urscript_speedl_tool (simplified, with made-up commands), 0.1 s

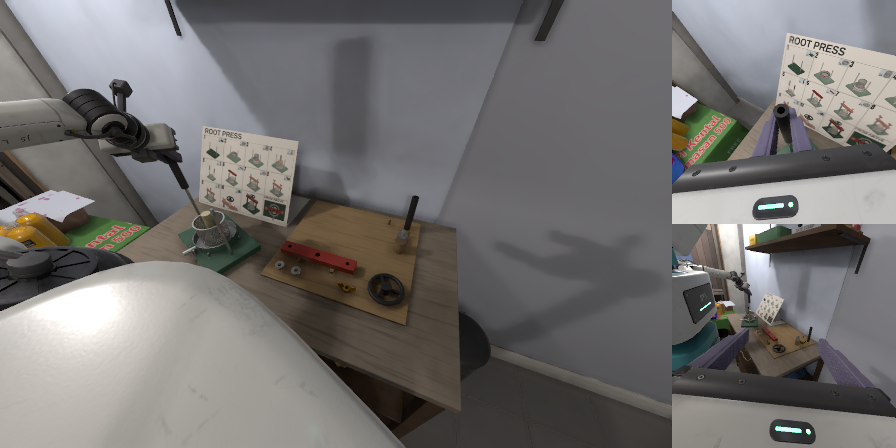R 424 142 -62, -55 19 81, 83 6 55, 128. L -464 279 599, -22 64 74, 96 0 29, 20. Base. Head 43 41. Camera 552, 0 66 75, 100 0 0

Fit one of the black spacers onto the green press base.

right: speedl(in_tool([0.000, 0.000, 0.000, 0.00, 0.00, 0.00]), a=5)
right: rq_move(0)
left: speedl(in_tool([-0.023, 0.002, 0.020, 0.00, 0.00, 0.00]), a=5)
left: rq_move(255)
set_base([0.000, 0.000, 0.00])
set_head([0.00, 0.00])
